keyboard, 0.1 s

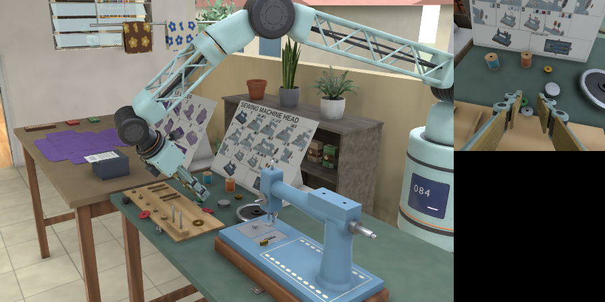R -96 557 1245, 49 77 41, 62 3 -79, 36. Base. Camera 610, 0 32 95, 100 1 0

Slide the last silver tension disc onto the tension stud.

> a3 f5 s1
